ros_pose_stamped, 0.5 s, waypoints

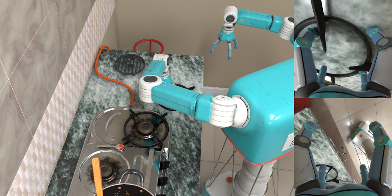R 547 -121 157, 0 0 -100, -98 19 0, 126, tips 0 -70 123, 69 0 123, 0 70 123, -69 0 124. L 512 245 20, -9 -11 -99, 70 70 -14, 116, tips 0 64 123, 61 0 123, 0 -65 123, -61 0 123. Base. Camera -567 865 1299, 62 -29 -73, -43 -90 -1
right_pose: {position: {x: 0.5471, y: -0.1208, z: 0.1574}, orientation: {x: 0.636, y: -0.772, z: 0.001, w: 0.002}}
right_gripper: {position: 0.1261}
right_thumb: {thumb_x: 0.0000, thumb_y: -0.0696, thumb_z: 0.1226}
right_index: {index_x: 0.0694, index_y: 0.0000, index_z: 0.1233}
right_middle: {middle_x: 0.0000, middle_y: 0.0699, middle_z: 0.1231}
right_ring: {ring_x: -0.0690, ring_y: 0.0000, ring_z: 0.1236}
left_pose: {position: {x: 0.5123, y: 0.2446, z: 0.0204}, orientation: {x: -0.380, y: -0.922, z: 0.069, w: 0.022}}
left_gripper: {position: 0.1157}
left_thumb: {thumb_x: 0.0000, thumb_y: 0.0636, thumb_z: 0.1230}
left_index: {index_x: 0.0609, index_y: 0.0000, index_z: 0.1235}
left_middle: {middle_x: 0.0000, middle_y: -0.0655, middle_z: 0.1232}
left_ring: {ring_x: -0.0606, ring_y: 0.0000, ring_z: 0.1234}
base: {forward: 0.0000, left: 0.0000, turn_left: 0.000}

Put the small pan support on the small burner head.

right_pose: {position: {x: 0.5473, y: -0.1206, z: 0.1574}, orientation: {x: 0.636, y: -0.772, z: 0.002, w: 0.002}}
right_index: {index_x: 0.0695, index_y: 0.0000, index_z: 0.1233}
right_middle: {middle_x: 0.0000, middle_y: 0.0702, middle_z: 0.1232}
right_ring: {ring_x: -0.0693, ring_y: 0.0000, ring_z: 0.1235}
left_pose: {position: {x: 0.5119, y: 0.2450, z: 0.0195}, orientation: {x: -0.379, y: -0.922, z: 0.072, w: 0.024}}
left_gripper: {position: 0.1161}
left_thumb: {thumb_x: 0.0000, thumb_y: 0.0446, thumb_z: 0.1240}
left_index: {index_x: 0.0295, index_y: 0.0000, index_z: 0.1226}
left_middle: {middle_x: 0.0000, middle_y: -0.0856, middle_z: 0.1158}
left_ring: {ring_x: -0.0298, ring_y: 0.0000, ring_z: 0.1226}
